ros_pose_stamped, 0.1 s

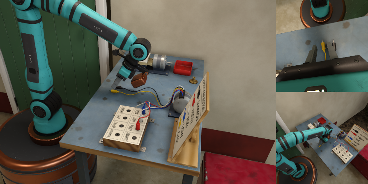R 481 19 54, -53 -6 -85, -11 99 0, 34. Camera 870 -898 650, -24 80 -54, 95 30 2
pose: {position: {x: 0.4813, y: 0.0187, z: 0.0536}, orientation: {x: 0.052, y: -0.960, z: 0.015, w: 0.274}}
gripper: {position: 0.0337}

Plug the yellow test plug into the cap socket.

pose: {position: {x: 0.4811, y: 0.0186, z: 0.0496}, orientation: {x: 0.053, y: -0.960, z: 0.013, w: 0.275}}
